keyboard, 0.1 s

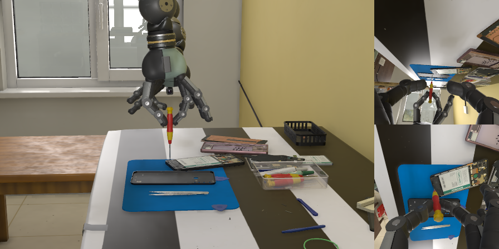R -36 244 1128, 10 99 -5, 98 -9 16, 6, tips 0 -12 144, 23 78 145, 0 11 146, -23 78 145. L -33 263 1324, 4 71 -71, 100 0 5, 29, tips 0 24 129, 23 -102 129, 0 -23 131, -23 -103 129. Base. Camera 1051, 0 22 97, 100 0 0

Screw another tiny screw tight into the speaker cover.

R> x6
